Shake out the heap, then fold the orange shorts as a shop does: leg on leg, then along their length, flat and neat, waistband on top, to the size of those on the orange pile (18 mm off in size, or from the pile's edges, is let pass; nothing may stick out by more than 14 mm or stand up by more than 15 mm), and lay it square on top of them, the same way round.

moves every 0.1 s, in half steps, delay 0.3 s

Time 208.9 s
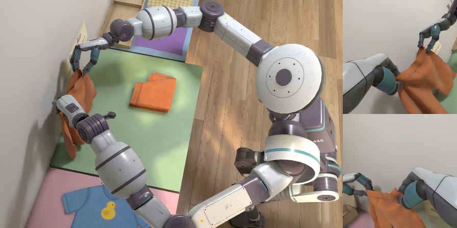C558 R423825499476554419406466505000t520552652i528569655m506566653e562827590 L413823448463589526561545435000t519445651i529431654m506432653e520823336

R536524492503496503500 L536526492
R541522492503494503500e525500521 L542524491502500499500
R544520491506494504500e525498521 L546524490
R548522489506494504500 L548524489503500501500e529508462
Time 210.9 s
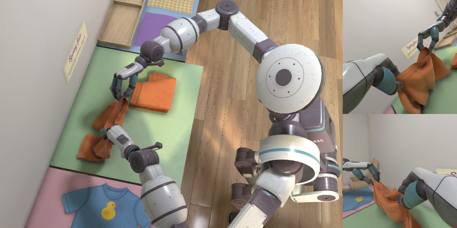C558 R465859490484570431416454473000t520552652i528569655m506566653e584839606 L456858439460586533561552439000t519445651i529431654m506432653e547839306

L510512498
hold
hold
hold
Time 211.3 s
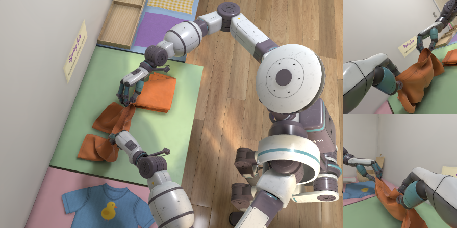C558 R471866489485574434419452465000t520552652i528569655m506566653e587843607 L463866438460585534561552440000t519445651i529431654m506432653e552842302

R502500499
hold
R502500499 L502500499
R502500499
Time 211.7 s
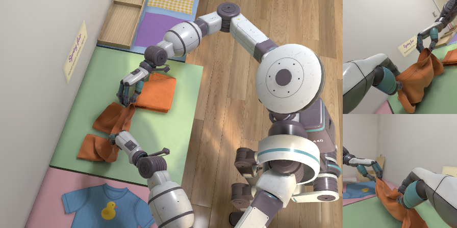C558 R470866489486574434419452465000t520552652i528569655m506566653e587843607 L462866438460585534561552440000t519445651i529431654m506432653e552842302

L501498497
hold
hold
hold
hold
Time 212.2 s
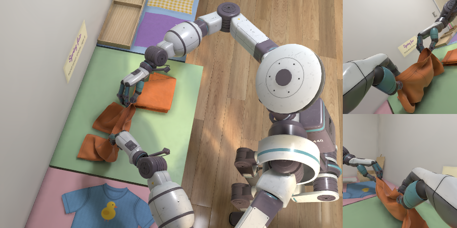C558 R471866489486574434419453465000t520552652i528569655m506566653e588843607 L463866438460586533561552440000t519445651i529431654m506432653e553842302

hold
R498498501 L498498501
R491488500499502498500 L492490502498504501500
R483478501498504496500 L484482503494506501500
R477468502498506496500 L475472503491508500500
R475466503497506497500e485474496 L473468504490508498500
R471460504497508497500 L469464504488510497500
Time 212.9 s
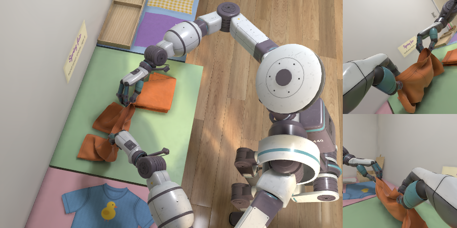C558 R470865489486574434419453465000t520552652i528569655m506566653e587843607 L462865438461586533560552439000t519445651i529431654m506432653e552842302

R467458504496508495500 L467462504486510498500
R464454503495508494500 L464458503486512498500e464466528
R462452504495508494500 L462456504486512498500e464464528
R460446505494510496500 L460452503484514499500
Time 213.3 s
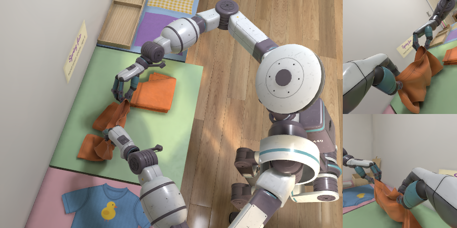C558 R464857489484572433416454470000t520552652i528569655m506566653e584838606 L456858438464589529557545431000t520445651i529431654m506432653e547837306

R459444506493510494500 L459452506483514497500
R458442504495510494500 L457448507483514497500
R456442505495510494500e475460485 L455448508483514497500
R456442505495512494500 L454446506481514498500
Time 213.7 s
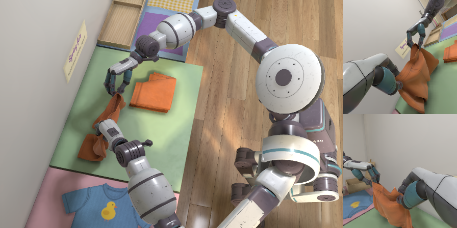C558 R456847490484570431413457477000t520552652i528569655m506566653e579833604 L448850439467592522550537422000t520445651i529431654m506432653e540831311

R454440506493512494500 L454446506481514498500
R456440505493510494500 L455448508481514498500
R454442506495510494500 L454450506481514498500
R456440505495510494500e472460478 L454450506481514498500
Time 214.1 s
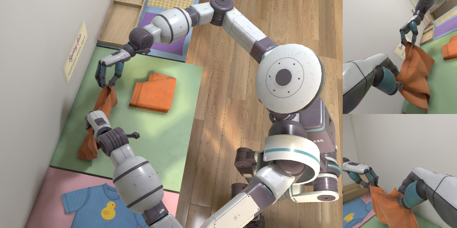C558 R448835491482568429409461485000t520552652i528569655m506566653e574826601 L439839440471595514543525413000t520445651i529431654m506432653e531825321

R458444504495512494500 L456450505481514498500
R462446504493512494500 L459450506484512499500e467454562
R462448504496510495500 L461452507484512499500
R464452503496508495500 L465456505484510499500
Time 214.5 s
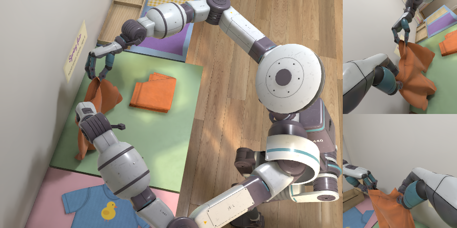C558 R439825492481566427407465492000t520552652i528569655m506566653e568820596 L431831440474596505535515408000t520445651i529431654m506432653e522819333

R466454503496508495500 L466462507484510499500
R469460504496508495500 L468466506487510500500
R471462504497508497500 L472468506488510499500
R475466503497508497500 L475470503489508501500
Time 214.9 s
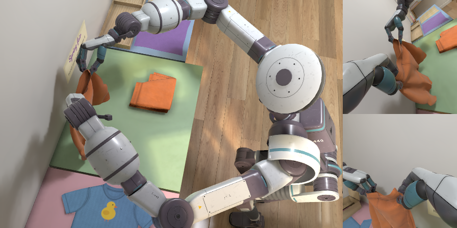C558 R432814492479564426405469499000t520552652i528569655m506566653e564814592 L423821441476597497527504404000t520445651i529431654m506432653e515810346

R480470500497506497500e489476485 L479474503491506500500
R487482501 L487486501
hold
L499500498498500501500
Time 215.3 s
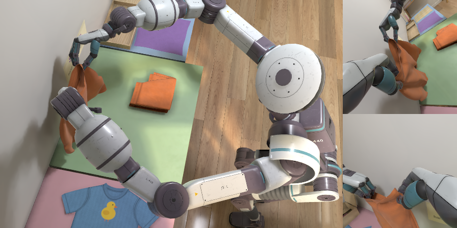C558 R426807493478563425404472505000t520552652i528569655m506566653e560810588 L417814442476597491520496402000t520445651i529431654m506432653e511804357

hold
hold
hold
hold
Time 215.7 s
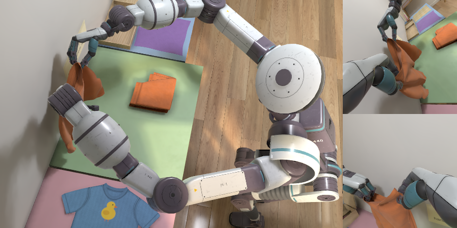C558 R424804493477562425404473506000t520552652i528569655m506566653e559808587 L415813442476597489519493402000t520445651i529431654m506432653e511802361

hold
R498498501
hold
hold
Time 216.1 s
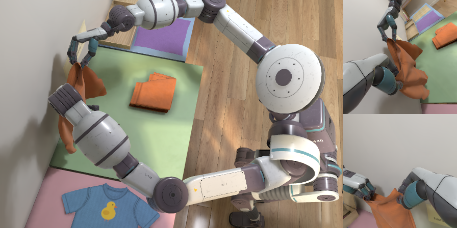C558 R424804493477562425404472507000t520552652i528569655m506566653e559808587 L415813442476596489519493402000t520445651i529431654m506432653e511802361

hold
hold
hold
hold
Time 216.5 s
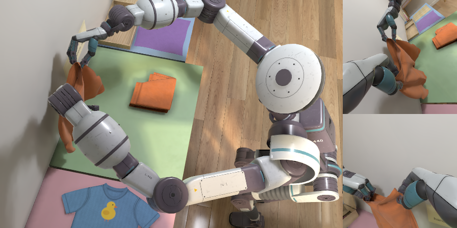C558 R424804493477562425404473507000t520552652i528569655m506566653e559808587 L415813442476596489519493402000t520445651i529431654m506432653e511802361

hold
hold
hold
hold
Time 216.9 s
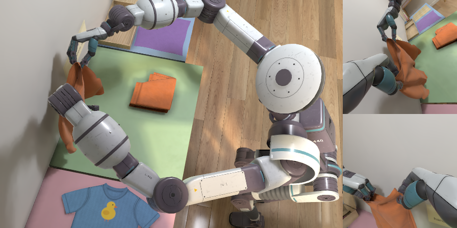C558 R424804493477562425404473507000t520552652i528569655m506566653e559808587 L415813442476596489519493402000t520445651i529431654m506432653e511802361

hold
hold
hold
hold
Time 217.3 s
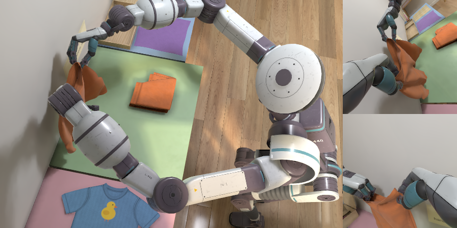C558 R424804493477562425404472507000t520552652i528569655m506566653e559808587 L415813442476596489519493402000t520445651i529431654m506432653e511802361

hold
hold
hold
hold
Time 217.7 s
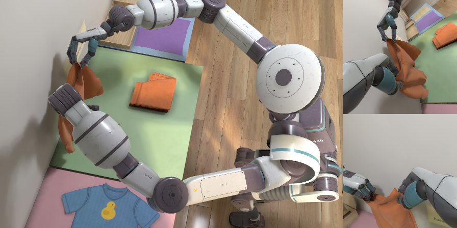C558 R424804493477562425404472507000t520552652i528569655m506566653e559808587 L415813442476596489519493402000t520445651i529431654m506432653e511802361

hold
hold
hold
hold
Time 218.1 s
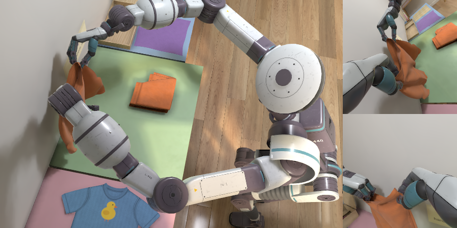C558 R424804493477562425404472507000t520552652i528569655m506566653e559808587 L415813442476596489519493402000t520445651i529431654m506432653e511802361

hold
hold
hold
hold
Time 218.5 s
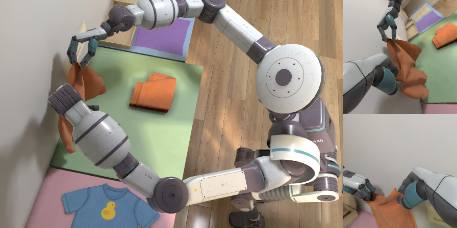C558 R424804493477562425404472507000t520552652i528569655m506566653e559808587 L415813442476596489519493402000t520445651i529431654m506432653e511802361

hold
hold
hold
hold
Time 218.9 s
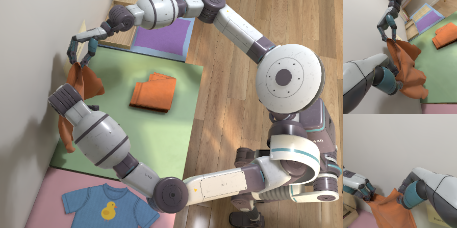C558 R424804493477562425404472507000t520552652i528569655m506566653e559808587 L415813442476596489519493402000t520445651i529431654m506432653e511802361

hold
hold
hold
hold
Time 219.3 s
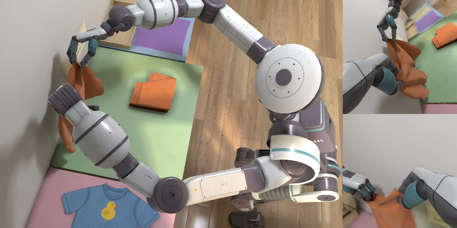C558 R424804493477562425404472507000t520552652i528569655m506566653e559808587 L415813442476596489519493402000t520445651i529431654m506432653e511802361

hold
hold
hold
hold
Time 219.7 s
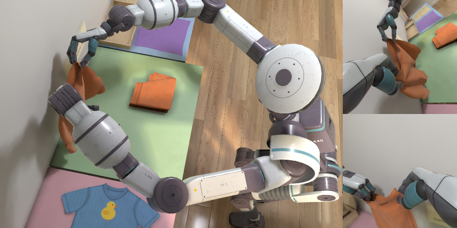C558 R424804493477562425404472507000t520552652i528569655m506566653e559808587 L415813442476596489519493402000t520445651i529431654m506432653e511802361

hold
hold
hold
hold
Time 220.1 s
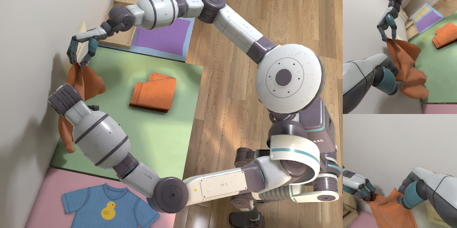C558 R424804493477562425404472507000t520552652i528569655m506566653e559808587 L415813442476596489519493402000t520445651i529431654m506432653e511802361

hold
hold
hold
hold
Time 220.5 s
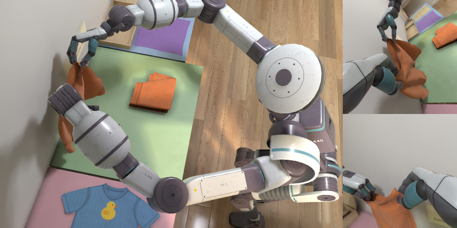C558 R424804493477562425404472507000t520552652i528569655m506566653e559808587 L415813442476596489519493402000t520445651i529431654m506432653e511802361

hold
hold
hold
hold
hold
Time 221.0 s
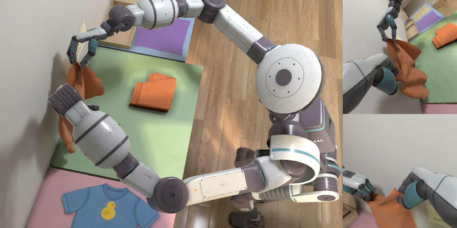C558 R424804493477562425404472507000t520552652i528569655m506566653e559808587 L415813442476596489519493402000t520445651i529431654m506432653e511802361

hold
hold
hold
hold
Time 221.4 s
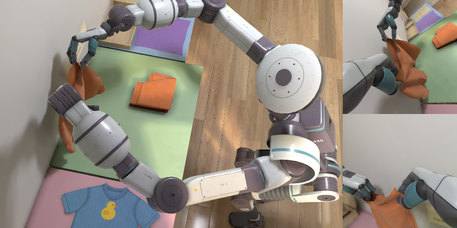C558 R424804493477562425404472507000t520552652i528569655m506566653e559808587 L415813442476596489519493402000t520445651i529431654m506432653e511802361

R494508492502496504500 L491508491
R488518484503492507500 L484516483
R482528475506488508500 L478524477
R482528475506488508500 L480526476
R485530476505486511500 L484526474e503506488
R491530476506486513500 L487526477
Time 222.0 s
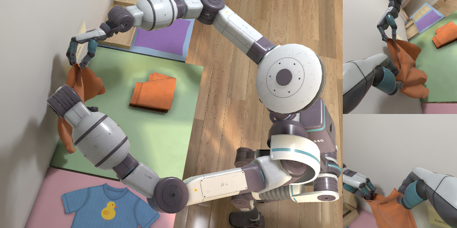C558 R423806492478563425405470504000t520552652i528569655m506566653e557811585 L414814440476596489519493402000t520445651i529431654m506432653e510803361

R493532481506484513500 L491526480
R494532483509482514500 L493530485
R495538489508484512500 L496530491
R499538494508484512500e493536490 L500530496503500501500
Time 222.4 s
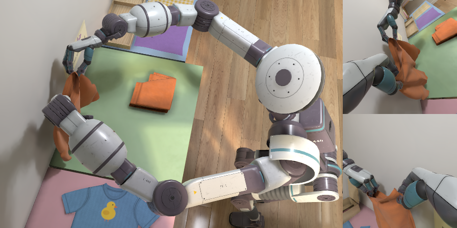C558 R420811487480564426407464494000t520552652i528569655m506566653e553818581 L410819436476597489519493402000t520445651i529431654m506432653e511805359

R512536501509486509500e503528501 L512526501504498500500
R524536509510490507500 L524526504506498499500
R536536512510490507500 L536524512508498498500
R543536517510490507500 L545526512511498499500
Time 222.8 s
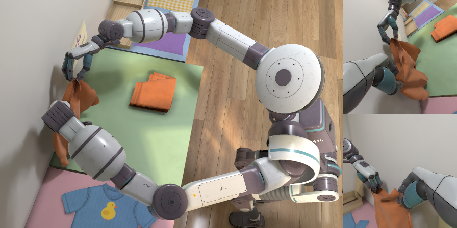C558 R419819484483567428412456480000t520552652i528569655m506566653e550827578 L409826433476597489519494402000t520445651i529431654m506432653e511808357

R548536518510490507500 L550528512511496499500
R551538514509490505500 L551528510510496498500
R551538510509490505500 L550528508510496498500e524520452
R548538509e532514531 L549528506513494499500
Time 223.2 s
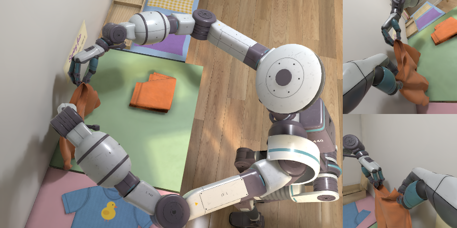C558 R424826486484570431416453472000t520552652i528569655m506566653e553832582 L414830435477597493521498402000t520445651i529431654m506432653e513814349

R547538507505494502500 L550530503514492498500
R546532505 L547526502514492498500
R529524502 L530518499
R512510501500498500500
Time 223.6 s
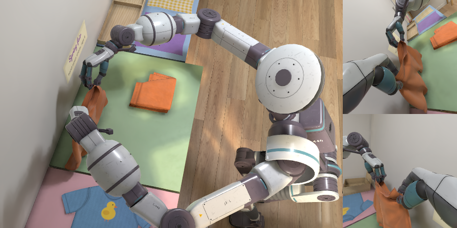C558 R435835489485574435420452464000t520552652i528569655m506566653e560836589 L426837438477597500524505403000t520445651i529431654m506432653e518819339

L501502502
hold
L500500500
hold
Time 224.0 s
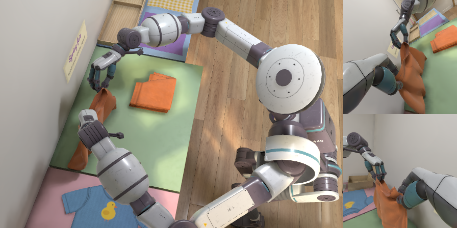C558 R442840490485575436421452462000t520552652i528569655m506566653e565838592 L433840438477597505528511405000t520445651i529431654m506432653e522822332

hold
hold
hold
hold
